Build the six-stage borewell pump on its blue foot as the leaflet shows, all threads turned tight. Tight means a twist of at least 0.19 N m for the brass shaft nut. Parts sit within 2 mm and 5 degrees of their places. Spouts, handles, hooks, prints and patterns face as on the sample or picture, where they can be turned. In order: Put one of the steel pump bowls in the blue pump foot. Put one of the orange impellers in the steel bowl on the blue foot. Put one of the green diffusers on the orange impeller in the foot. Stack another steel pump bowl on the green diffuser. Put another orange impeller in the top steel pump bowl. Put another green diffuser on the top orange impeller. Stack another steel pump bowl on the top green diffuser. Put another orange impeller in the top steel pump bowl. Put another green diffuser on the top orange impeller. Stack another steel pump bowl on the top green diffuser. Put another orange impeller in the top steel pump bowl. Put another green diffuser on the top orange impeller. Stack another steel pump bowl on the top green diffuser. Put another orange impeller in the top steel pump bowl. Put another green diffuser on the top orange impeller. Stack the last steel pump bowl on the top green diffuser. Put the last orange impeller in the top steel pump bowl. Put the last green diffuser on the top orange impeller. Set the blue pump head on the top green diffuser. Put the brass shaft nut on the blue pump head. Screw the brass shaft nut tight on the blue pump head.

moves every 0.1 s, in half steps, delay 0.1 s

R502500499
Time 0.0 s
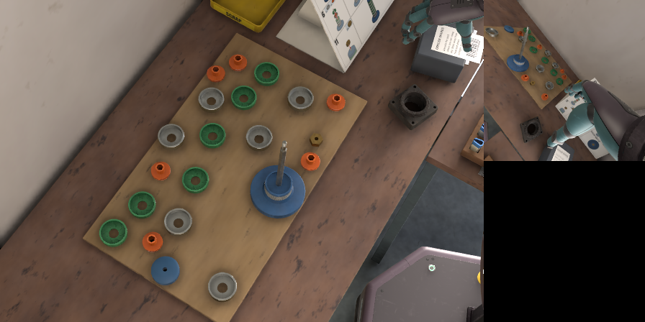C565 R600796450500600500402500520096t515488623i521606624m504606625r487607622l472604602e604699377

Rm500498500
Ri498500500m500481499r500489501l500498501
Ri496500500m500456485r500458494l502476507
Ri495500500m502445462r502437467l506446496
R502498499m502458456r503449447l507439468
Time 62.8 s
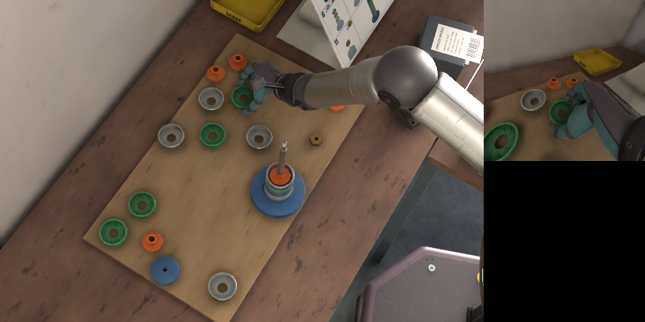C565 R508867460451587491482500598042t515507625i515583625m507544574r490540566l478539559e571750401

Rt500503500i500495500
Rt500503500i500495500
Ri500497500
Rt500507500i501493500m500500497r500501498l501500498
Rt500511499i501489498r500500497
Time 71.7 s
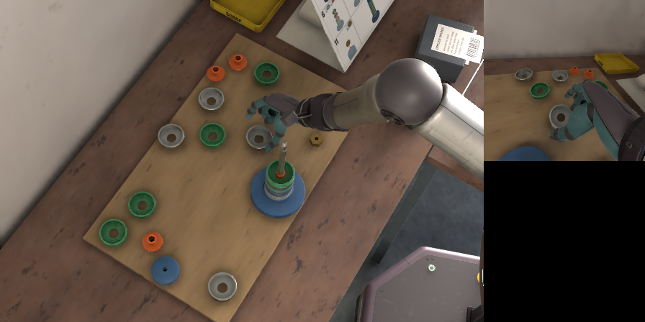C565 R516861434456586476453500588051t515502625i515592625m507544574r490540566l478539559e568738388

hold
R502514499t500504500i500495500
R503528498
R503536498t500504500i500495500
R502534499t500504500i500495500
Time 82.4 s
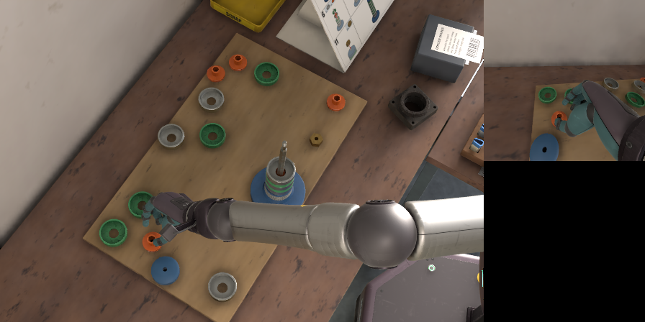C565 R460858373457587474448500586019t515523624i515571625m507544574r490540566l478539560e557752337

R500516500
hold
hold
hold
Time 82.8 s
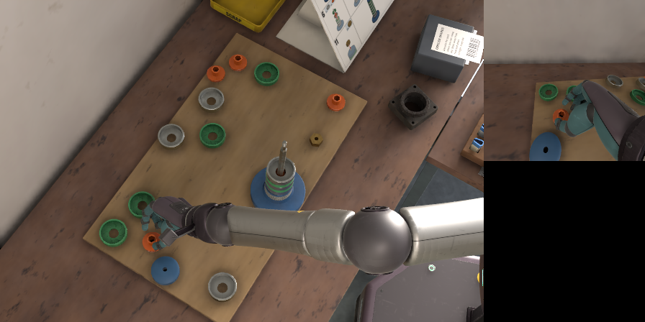C565 R460861373457587474448500586019t515523624i515571625m507544574r490540566l478539560e556757336

R503508501t500504500i500495500
R503518501500498500500
R503524501i500495500
R502520503t500503500i500495500
R502514503t500503500i501495500
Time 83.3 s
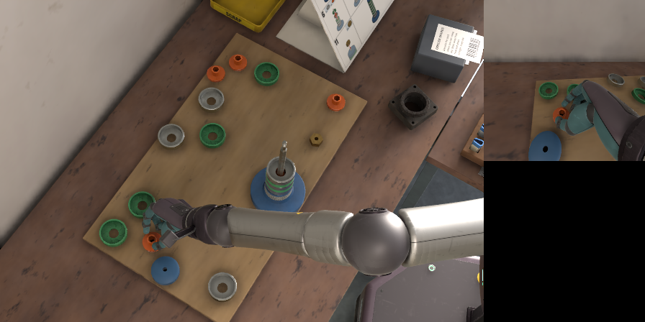C565 R460863373457587474448500585014t515527624i515566625m507544574r490540566l478539560e556759336

R502508503i501494500
Rt500503500i501494500
Rt500503500i500495500
Rt500501500i500496500
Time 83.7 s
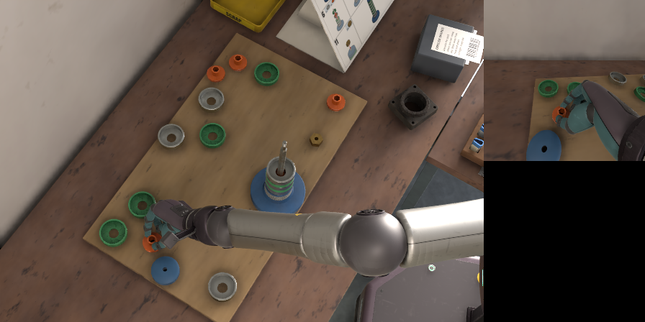C565 R460866373457587474447500585008t515529624i516560626m507544574r490540566l478539560e556761336

Rt500503499i500496498
Rt500508498i501492497m500500497r500500497l501500498
Rt501512497i502490496
Rm500500497r500500497l501500497
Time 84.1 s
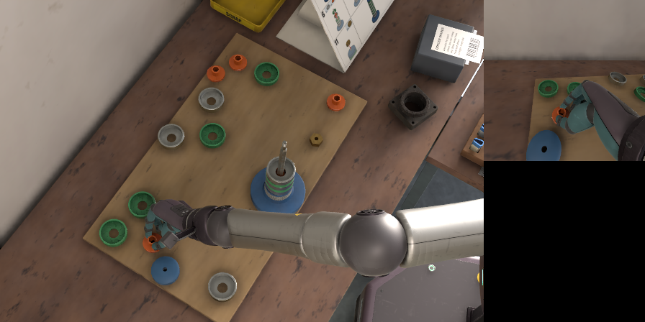C565 R460866373457587474447500585007t515529624i516558625m507544574r490540565l479539559e556761336

Ri502489496m500500497r500500497l501500497
Rm500500497r500500497
Rm500500497r500500497l500500498
R503490501t501511497m500500497r500500497l500500498
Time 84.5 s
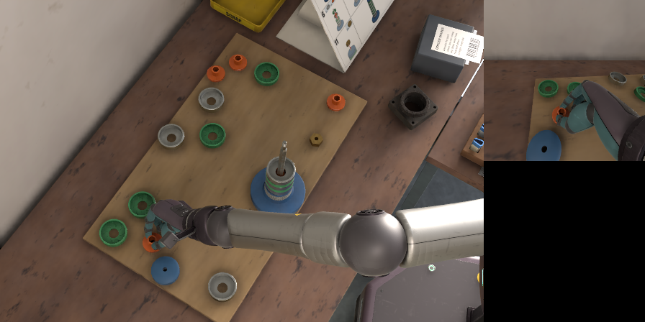C565 R460866373457587474447500585006t515530624i516557625m507544569r490540561l479539556e556761336

R503478501
R508452504m500500497r500501497l500501498
R517422511500502500500
R532398520500504500500m500500497l500501498
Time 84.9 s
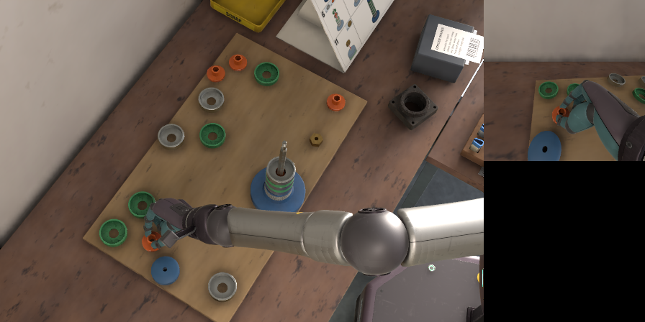C565 R460863373457587474447500585006t515530624i516557625m507544566r490540558l479540553e556758337

R550390529500508500500
R567392537497510499500m500501498r499501499l500501499
R579396544499512498500
R584400548499512498500
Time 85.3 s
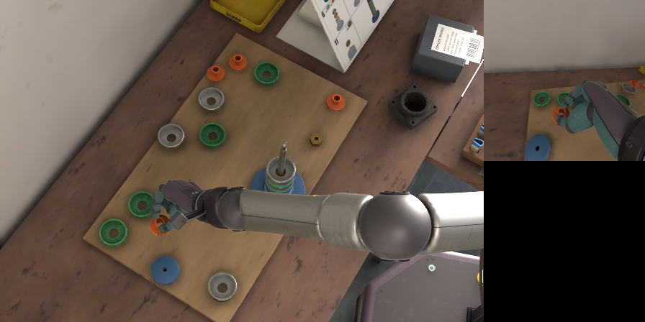C565 R467845377456587476451500587006t515530624i516557625m507544563r490541557l478541551e561741337

R588404550500512500500r500502499
R590406549500512500500
R592408549500514500500
R595410545500514500500
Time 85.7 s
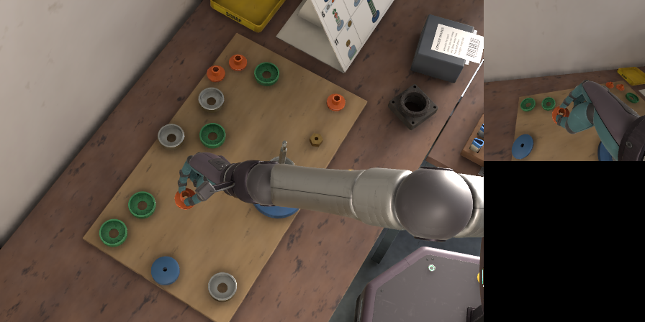C565 R481829386455587479457500590006t515530624i516557625m507545563r490543556l478542551e571723339

R597412546500514500500
R601414541499514498500
R605418539499516498500
R608422537499516498500
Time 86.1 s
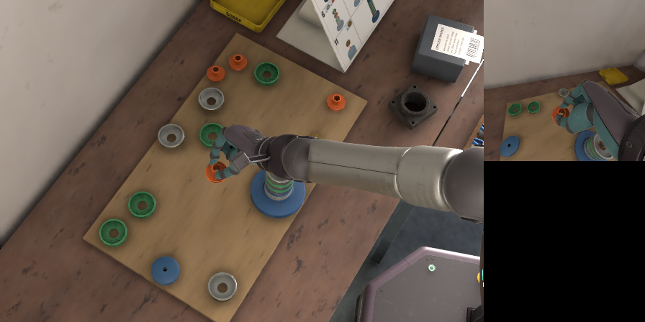C565 R497814393453587482465500594006t515530624i516557625m507545563r490543556l478542551e584709339

R613430533500516500500
R609444531500514500500
R600462528500512500500
R580482524500508500500
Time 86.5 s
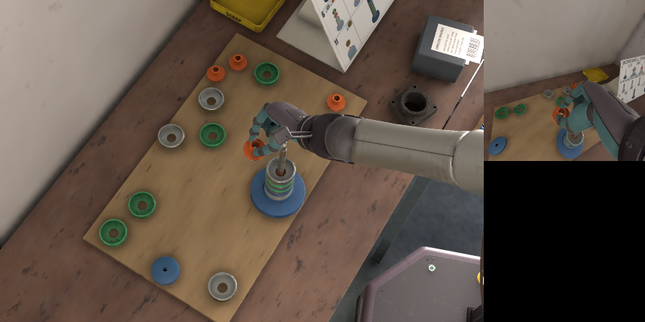C565 R515802399452587487474500596006t515530624i516557625m507545563r490543556l478542551e599699338

R558496519
R538502514
hold
hold
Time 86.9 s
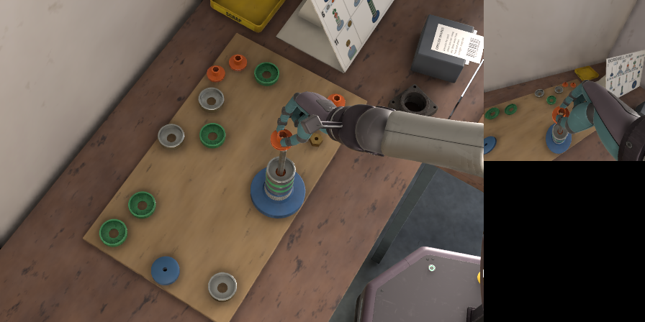C565 R526800402451587488477500597006t515530624i516557625m507545563r490543556l478542551e606696338

hold
hold
R503508501500502500500
R503518501
R503528501
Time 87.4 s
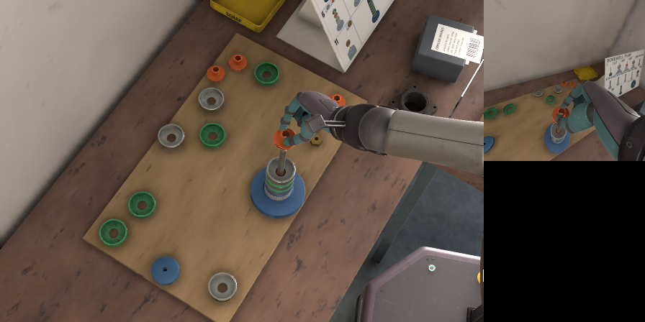C565 R527800403451587489477500597006t515530624i516557625m507545563r490543556l478542551e606696338

R503532501
R504532502
R504532502
R504528502i501490497
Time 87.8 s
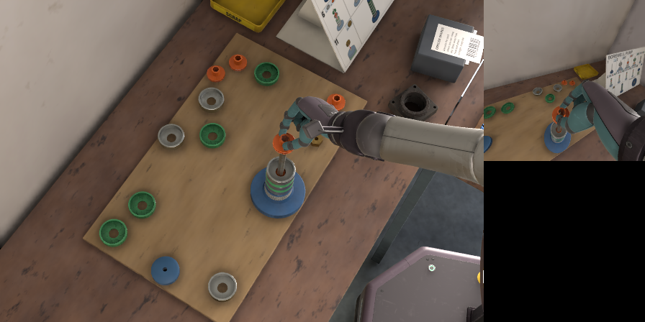C565 R527805403451587489478500598006t515530624i516557625m507545563r490543556l478542551e601698338

R503522501
R503518501
R503516501
hold
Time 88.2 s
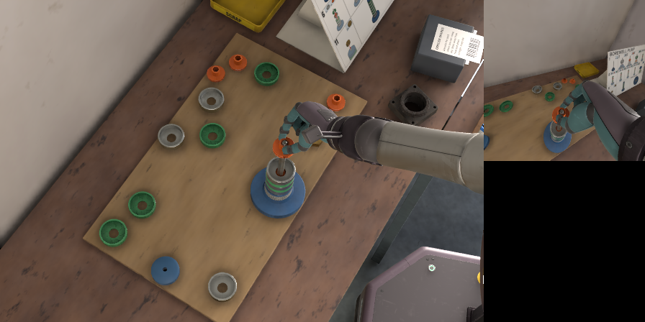C565 R527810403451587489478500597006t515531624i516558626m507545563r490543556l478542551e598700338

hold
hold
hold
R501512502
R501528502
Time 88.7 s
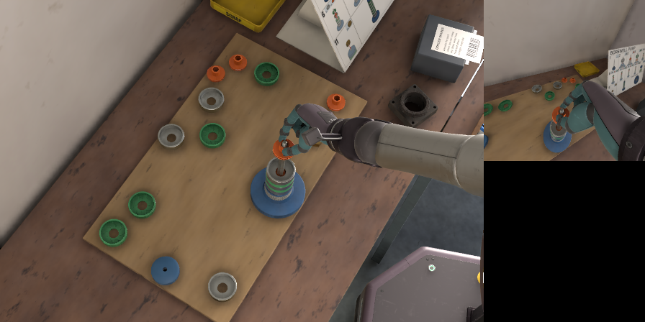C565 R527811403451587489478500598006t515531624i516558626m507545563r490543556l478542551e596701338

R501552502
R503568501
R503578501
R504582502
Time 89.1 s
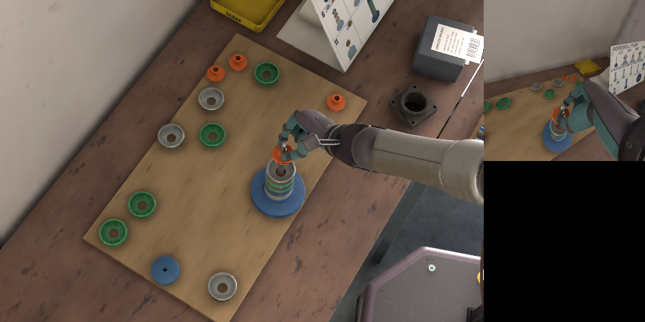C565 R526818403451587489478500597006t515531624i516558626m507545563r490543556l478542551e590705337

R503576501e435562495
R504566502e443556494
R503548501e458544494
R503534501e472532497
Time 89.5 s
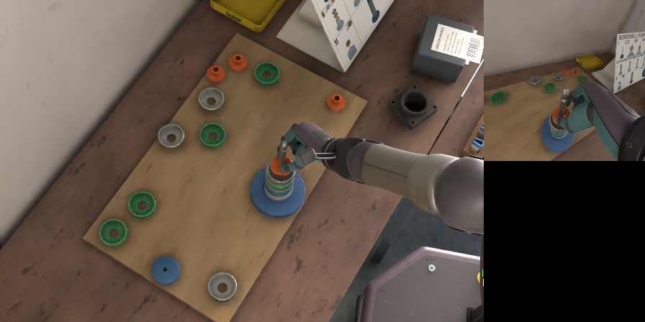C565 R527832403451587489478500597006t515531624i516558626m507545563r490543556l478542551e578715337

R503520501e483520499
R503514501e490514499
R503508501e493508500
Re496506501
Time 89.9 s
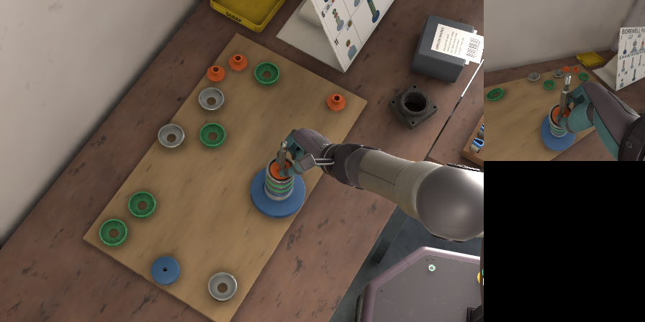C565 R527836403451587489478500597006t515531624i516558626m507545563r490543556l478542551e575719336

hold
hold
R501500502
hold
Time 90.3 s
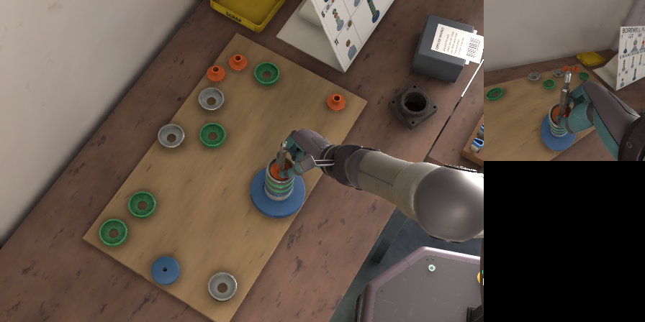C565 R527837403451587489478500597006t515531624i516558626m507545563r490543556l478542551e574720336

hold
R504500502t501506499i501495499
R504502502t500501500i500500501
R503500501t500498500i500502500
R503496501t500496500i500504499
R501488502t500489500i499513499m500500502r500499502l500499501
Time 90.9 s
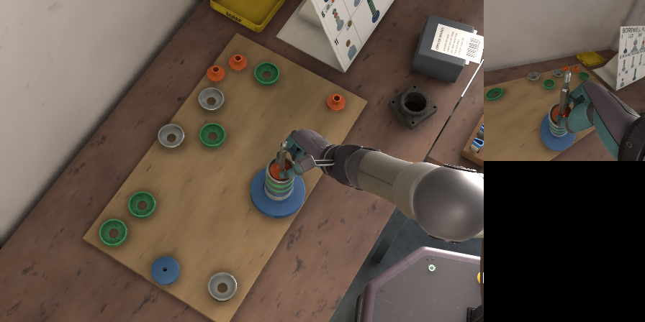C565 R527837403451587489478500597009t515529624i516559626m507545563r490543556l478542551e574720337

R504482502t500477500i499526499m500501504r500496503l500499504
R515480505t500474500i499529500m500499504r500499505l500499503
R528480510t500483500i500520500m499500506r500499503l501499505
R540478529500498500500m499500505r500501505
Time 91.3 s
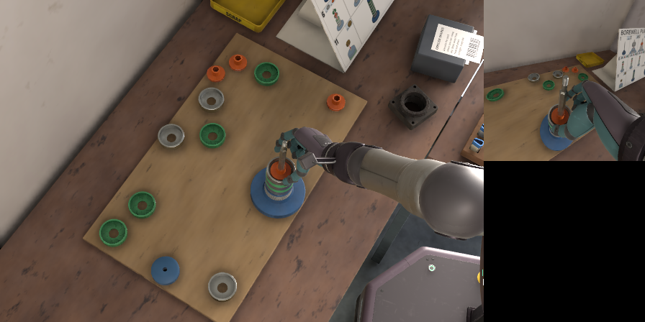C565 R528835403451587489478500597046t515505625i515587626m507545567r490541560l478540554e576718337

R541478547500494500500m500500505r500499505l500500503
R518482572498490501500m500499504r500499505l500500502e507480587
R488492587498486501500r500500502e498494602
R450506595500484500500m500499502r500500501
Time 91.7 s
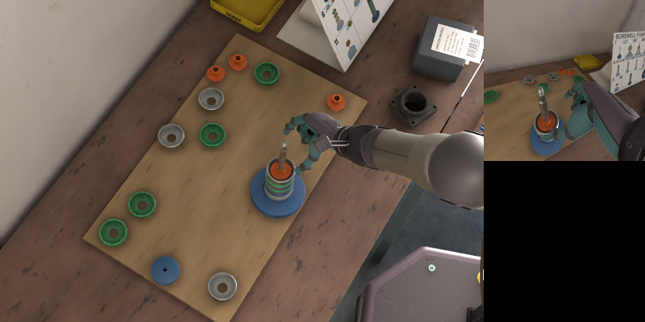C565 R532832411452587487474500597051t515502625i515592626m506544573r490540565l478540558e578714345

R423518594500482500500l501500501
R405532582500484500500
R396544568501484502500
R391556553501484502500l500499501e456574572
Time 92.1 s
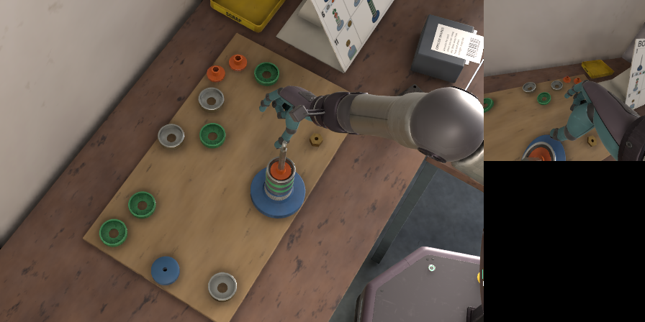C565 R519835426454587482465500594051t515502625i515592626m506544574r490540566l479540559e575717364

R389564542501486502500e456584567
R390570537500486500500e460590562
R398576531500488500500e464594562
R417578523500490500500e468594550
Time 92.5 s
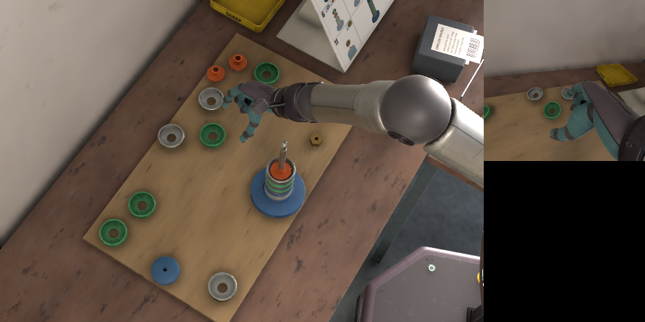C565 R501846433455587478456500590051t515502625i515592626m506544574r490540566l479539560e568730376

R441576515
R467564508501496502500
R484546501
hold
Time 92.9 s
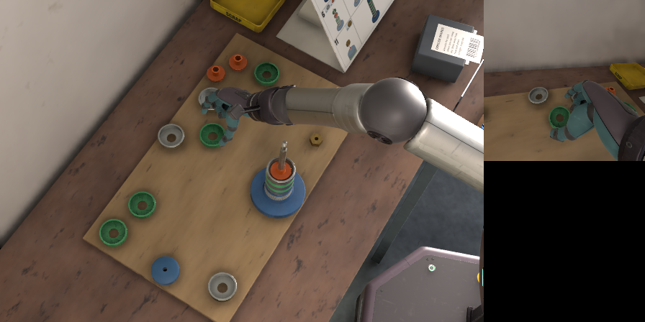C565 R491859436456587476453500588051t515502625i515592626m506544574r490540566l479539560e564744383

hold
R502502499
hold
hold
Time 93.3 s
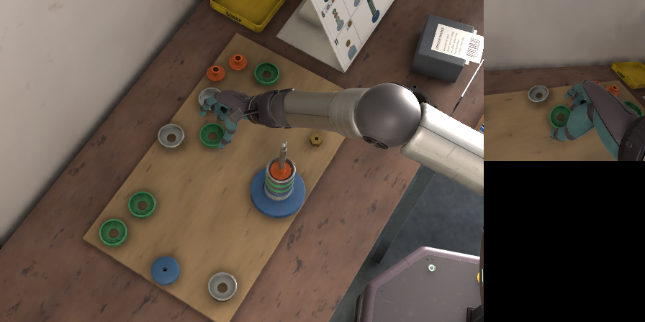C565 R490861436456587477453500588051t515502625i515592626m506544574r490540566l479539560e562748383

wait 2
R502514499t500504500i500497500
R503530501
R503540501t500504500i500497500
R503538501t500504500i500497500
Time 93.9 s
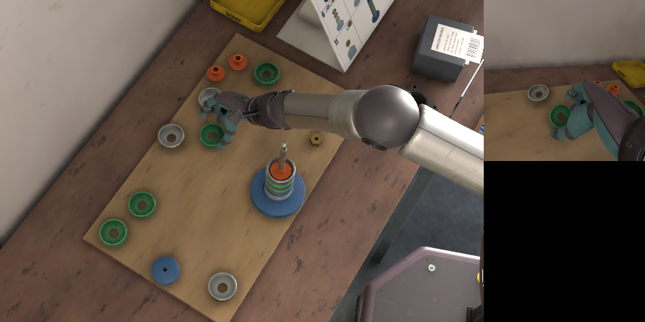C565 R490863436456587477453500588047t515504625i515590626m506544574r490540566l479539560e562750383

R502524499t500504500i500497500
R502514499t500504500i500496500
Rt500504500i500497500
Ri500496500
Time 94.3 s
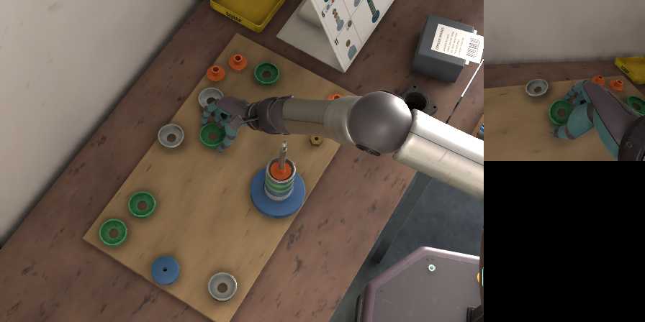C565 R490868436456587476453500588041t515509625i515586626m506544574r490540566l479539560e560754383

Rt500503500i500496500
Rt500503500i500496500
Rt499499500i500500499
Rt499504500i500496500m500500499l500500499
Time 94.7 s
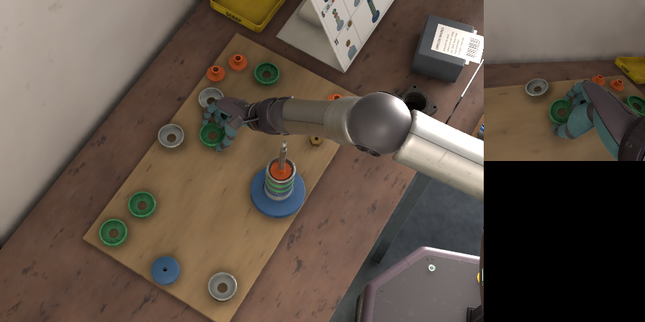C565 R490868436456587477453500588037t516511625i515582626m506544574r490540566l479539560e560754383

Rt500508499i501492499m500500497r500500497l501500497
Rt500512499i501489499
Ri501490499m500500497r500500497l501501497
Rt500513499i501488499m500500497r500500497l501501497
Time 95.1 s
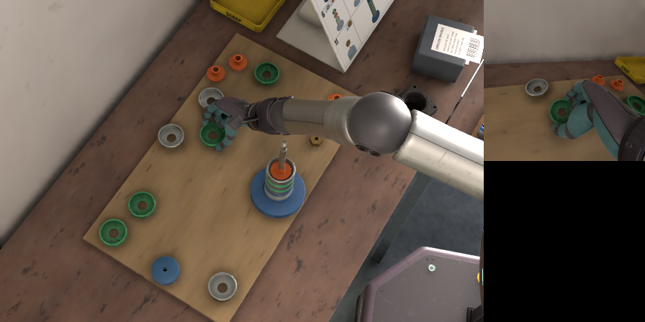C565 R490868436456587477453500588035t516512624i515581625m506544572r490540563l479539557e560754383

R502492499m500500497r500500497
R502478499m500500497r500500497l500500498
R505452497m500500497r500500497l500500498
R509422492
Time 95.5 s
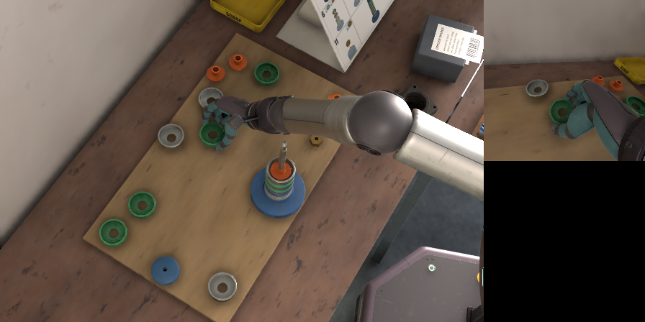C565 R490867436456587477453500588035t515512624i515581625m506544568r490540560l479540554e560753383

R515398483t501513499m500500497r500501497l500501498e530406487
R523382470e537394476
R530378459e546388468
R537380451m500501498r499501499l500501499e554386462
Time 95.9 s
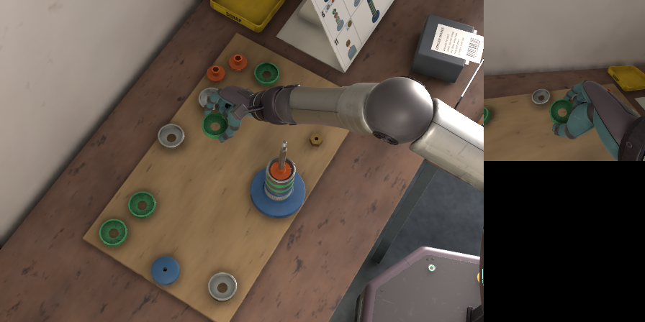C565 R493850433456587477453499588035t515512625i515581625m506544565r490541557l479541552e565739381

R541382446e562390459
R545384444e569394459
R547384445r500502499e580398462
R548386442499500498500e590402465
